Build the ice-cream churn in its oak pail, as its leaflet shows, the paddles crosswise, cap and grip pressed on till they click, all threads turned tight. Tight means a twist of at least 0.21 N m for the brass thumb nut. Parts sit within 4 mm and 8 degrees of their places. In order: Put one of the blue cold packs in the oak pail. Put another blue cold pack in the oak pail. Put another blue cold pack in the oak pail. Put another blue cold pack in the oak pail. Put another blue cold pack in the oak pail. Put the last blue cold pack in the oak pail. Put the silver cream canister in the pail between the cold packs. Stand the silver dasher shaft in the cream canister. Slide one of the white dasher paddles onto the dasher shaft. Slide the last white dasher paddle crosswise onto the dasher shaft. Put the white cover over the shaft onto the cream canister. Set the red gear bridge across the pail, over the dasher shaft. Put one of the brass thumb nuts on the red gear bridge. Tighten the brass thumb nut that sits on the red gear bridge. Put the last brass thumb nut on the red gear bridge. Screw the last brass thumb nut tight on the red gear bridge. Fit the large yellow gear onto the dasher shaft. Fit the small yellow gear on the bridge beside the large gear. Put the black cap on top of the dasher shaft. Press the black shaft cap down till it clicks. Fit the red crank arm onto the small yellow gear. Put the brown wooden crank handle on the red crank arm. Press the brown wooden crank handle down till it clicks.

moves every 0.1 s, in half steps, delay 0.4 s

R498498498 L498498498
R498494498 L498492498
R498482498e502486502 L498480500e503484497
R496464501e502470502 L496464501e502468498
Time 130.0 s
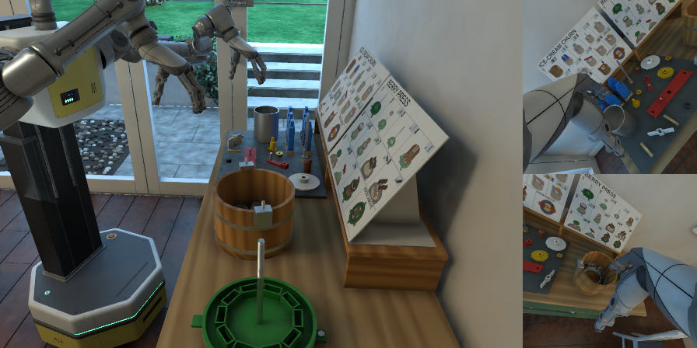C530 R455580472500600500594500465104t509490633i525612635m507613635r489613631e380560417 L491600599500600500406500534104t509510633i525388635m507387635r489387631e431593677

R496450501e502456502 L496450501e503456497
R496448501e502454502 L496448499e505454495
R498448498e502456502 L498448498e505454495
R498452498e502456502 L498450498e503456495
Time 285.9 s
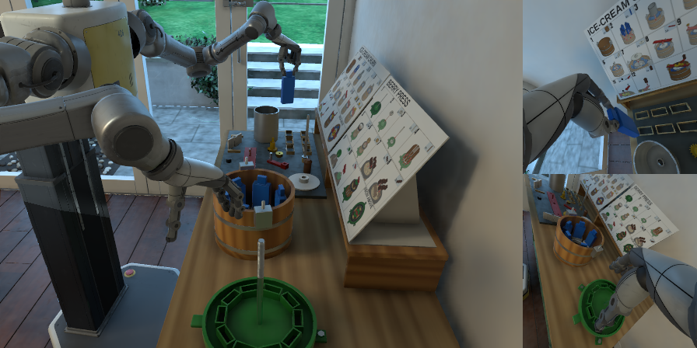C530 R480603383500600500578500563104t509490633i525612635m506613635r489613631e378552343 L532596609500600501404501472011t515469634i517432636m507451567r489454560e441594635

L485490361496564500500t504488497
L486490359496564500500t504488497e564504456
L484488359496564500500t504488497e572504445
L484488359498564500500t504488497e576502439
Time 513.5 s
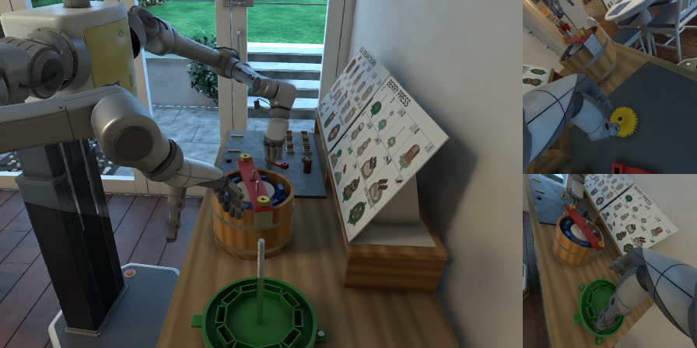C530 R480603383500600500578500563104t509490633i525612635m506613635r489613631e377551343 L515649525499600500517501598018t515474634i517427636m507453580r489457571e469590619

L498498500
L498498498
hold
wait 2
L498516502
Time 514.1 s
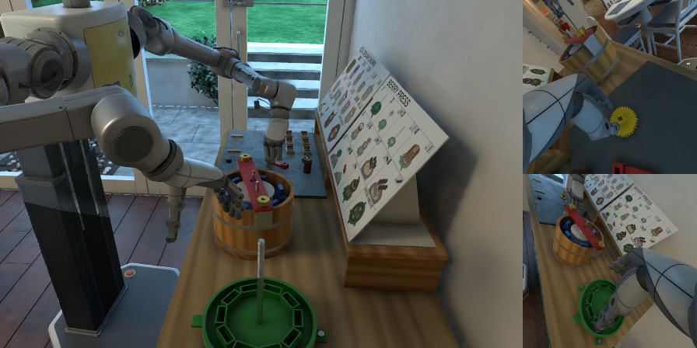C530 R480603383500600500578500563104t509490633i525612635m506613635r489613631e377551343 L515649525500600500517500599018t515473634i517426635m506453581r489457572e469590619

L498530502
L498534502
L498526504500498498500
L498522504
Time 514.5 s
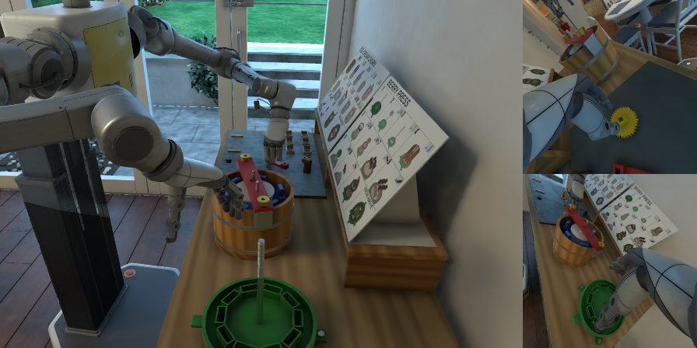C530 R480603383500600500578500563104t509490633i525612635m506613635r489613631e377551343 L515649525500600500517500599018t515473634i517426635m506453581r489457572e470590618

L498518502
L498510502
hold
L498502502t500499500i499500500
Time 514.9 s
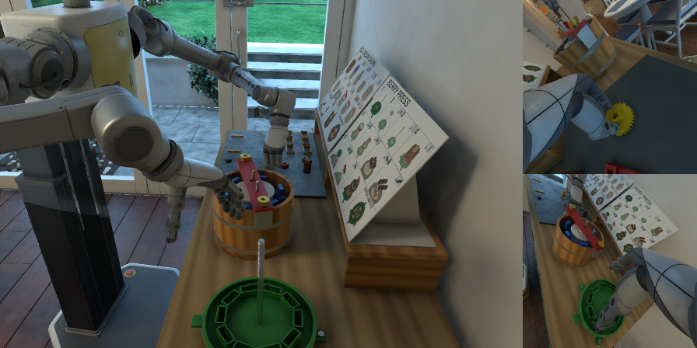C530 R480603383500600500578500563104t509490633i525612635m506613635r489613631e377551343 L515656525500600500517500599018t515473634i517426635m506453581r489457572e468593617

Lt501496500i500504500
hold
hold
Lt500497500i500505500
Lt500497500
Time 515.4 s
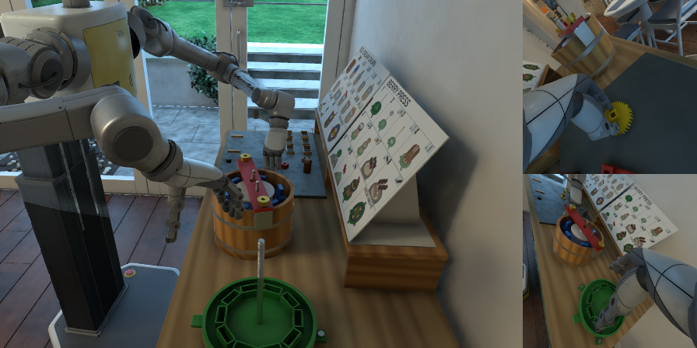C530 R480603383500600500578500563104t509490633i525612635m506613635r489613631e377551343 L515658525500600500516500599018t515473634i516426635m506453581r489457572e468594617

Li500505500
Lt500502500i501506500
Li501506500
Li501507499
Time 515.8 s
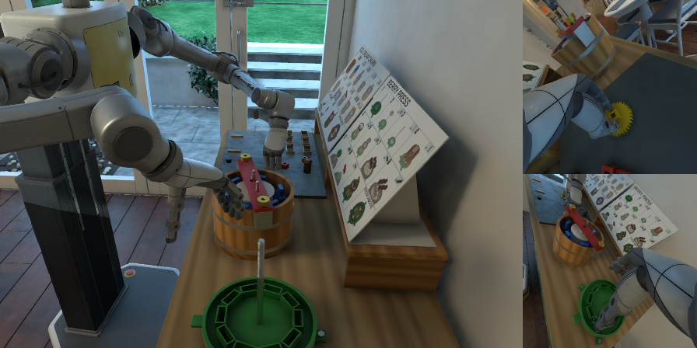C530 R480603383500600500578500563104t509490633i525612635m506613635r489613631e378551343 L514658525500600499516501599013t515469634i516428636m506453581r489457572e468594617

Li501508499
Li500507499
Li500504500
Lt501494499i501506498m500500499r500500499
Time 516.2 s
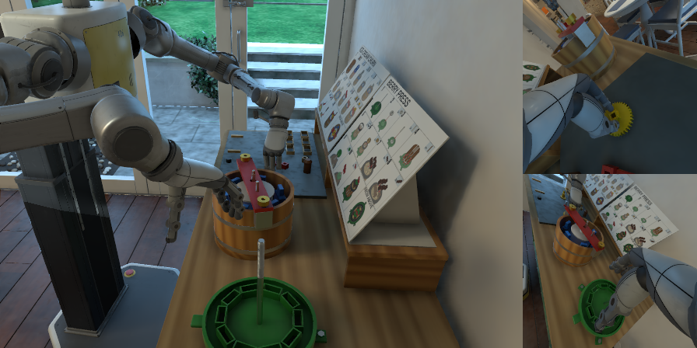C530 R480603383500600500578500563104t509490633i525612635m506613635r489613631e378551343 L514658525500600499516501599012t515470634i517431636m506453581r489457572e468594617

Lt501487497i502512495m500500496r500500497
Lt501483495i503517493
Lt501485496r500500497
Lt501485496m500500497r500500497
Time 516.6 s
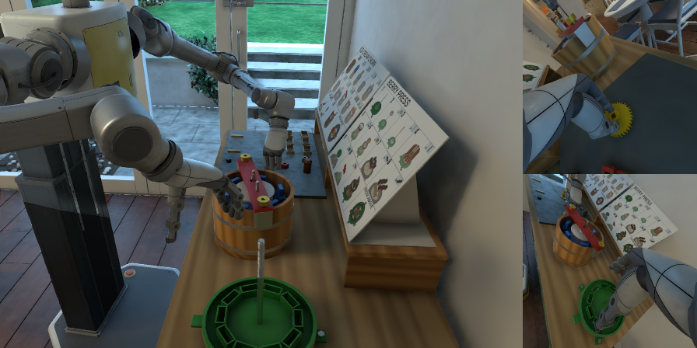C530 R480603383500600500578500563104t509490633i525612635m506613635r489613631e378551343 L514658525500600499516501599010t515471634i517436636m506453581r489457572e468594617

Lt501485496m500500497r500500497
Lt501485496m500500497r500500497
Lt501485496m500500497r500499497
L500498504t501485496m500500497r500499497
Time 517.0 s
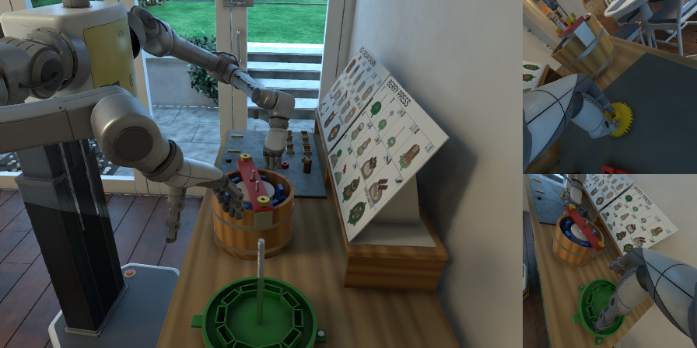C530 R480603383500600500578500563104t509490633i525612635m506613635r489613631e378551343 L514658525500600499516501599007t516468634i517437635m506453577r489456568e468594617

L500476504t501485496m500500497r500499497
L498444504t501485496i503517494m500500497r500499497
L498406502t501484495m500500497
L496380500t501484495i503516494m500500497r500499498
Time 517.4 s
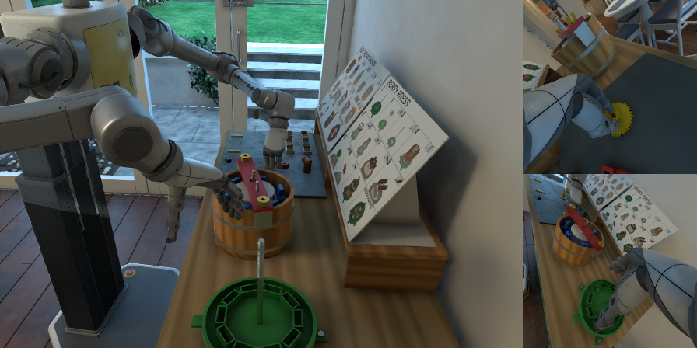C530 R480603383500600500578500563104t509490633i525612635m506613635r489613631e378551343 L514658525500600499516500599007t516468634i517437635m506452574r489456565e468594617

L496368492t501484495m500499497r500499499
L495370480500498502500t501484495
L492390450500492502500t501484496
L487412419500488500500t501484496
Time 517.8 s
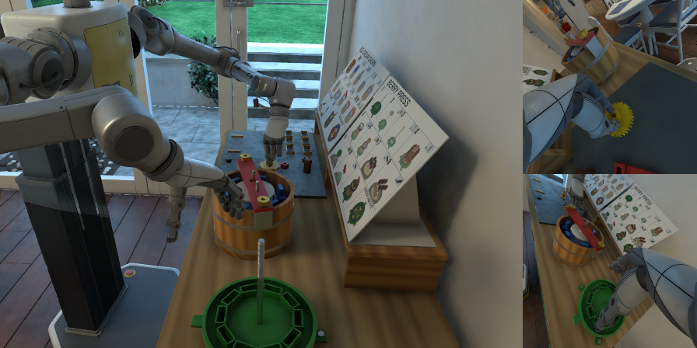C530 R480603383500600500578500563104t509490633i525612635m506613635r489613631e377551343 L515644525501600500516500599007t516468634i517438635m507452570r489455561e469589619

L480440391500486500500t501484496
L477458375498482500500t501484495
L475468367498480500500t502484495
L475470367498480500500t502484495
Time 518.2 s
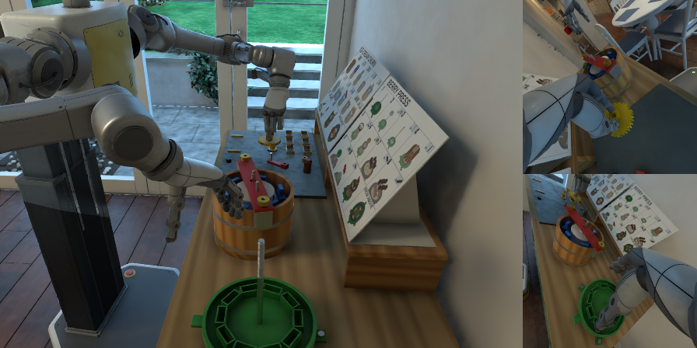C530 R480603383500600500578500563104t509490633i525612635m506613635r489613631e377551343 L513620518500600500513500599008t516468634i518438635m507451567r489454560e475578619

L475472367498482500500t502484495
L475472369498482498500t502484495
L475472375498482498500t502484495
L479474385498482498500t502484495
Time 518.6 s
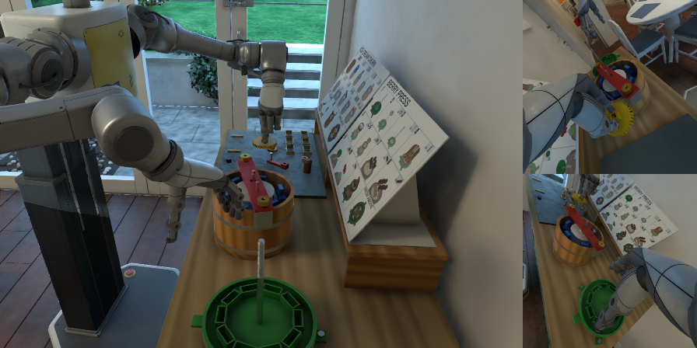C530 R480603383500600500578500563104t509490633i525612635m506613635r489613631e378551343 L509611492500600500500500600008t516468634i518438635m507451567r489454560e488580602

L484482411498486498500
L486494437498490498500
L493512468
L496526490498498500500
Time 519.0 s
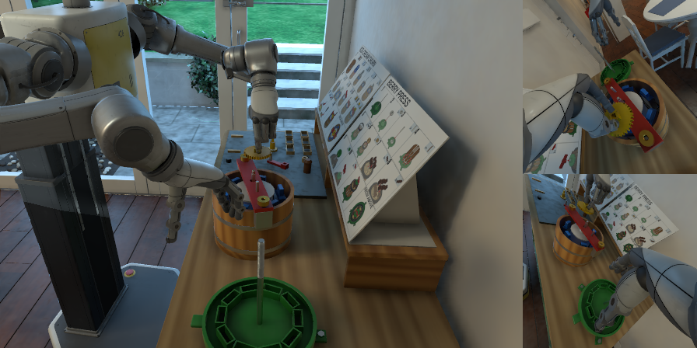C530 R480603383500600500578500563104t509490633i525612635m506613635r489613631e377551343 L505606464500600500487500599007t516468634i518437635m507451567r489454560e498581577

L498522500
L498508502
hold
hold
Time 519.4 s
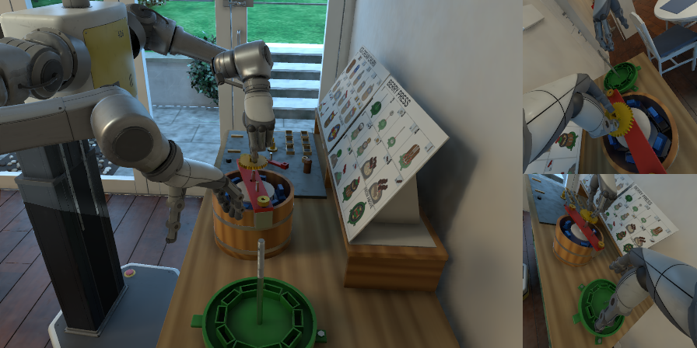C530 R480603383500600500578500563104t509490633i525612635m506613635r489613631e378551343 L503606452501600500481500598007t516468634i518437635m507451567r489454560e500582562

hold
L500500504500494498500
L500502504500488498500
L498504504
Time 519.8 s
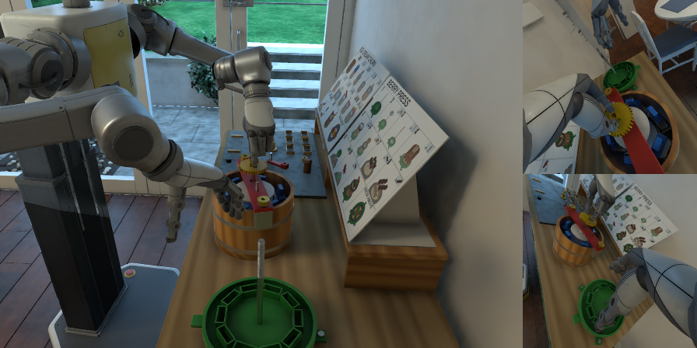C530 R480603383500600500578500563104t509490633i525612635m506613635r489613631e377551343 L503608452500600500481500598007t516468634i518438635m507451567r489454560e499584562

L498506502
L500508502
L500508502
L498506504
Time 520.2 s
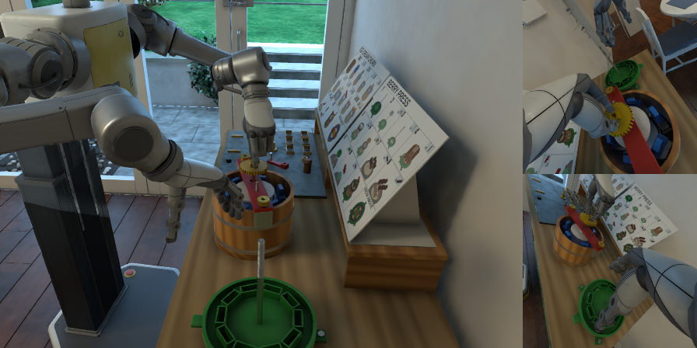C530 R480603383500600500578500563104t509490633i525612635m506613635r489613631e377551343 L503609452501600500476501597007t516468634i518438635m507451567r489454560e499585562

L496506504
L498506502
L498508502
L498508502
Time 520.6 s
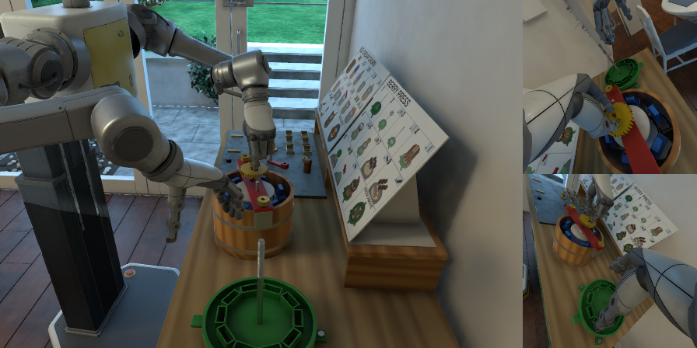C530 R480603383500600500578500563104t509490633i525612635m506613635r489613631e377551343 L503611452501600500475500597007t516468634i518438635m507451567r489454560e498586562

L498508502
L498506502
L498506502
L498506502
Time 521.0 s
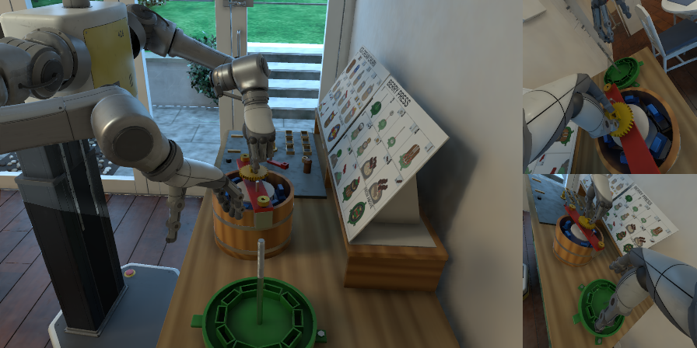C530 R480603383500600500578500563104t509490633i525612635m506613635r489613631e377551343 L503613453501600500475500597007t516468634i518438635m507451567r489454560e498587562

L498508502t503483495i501515494
L498508504
L498508504
L498506504
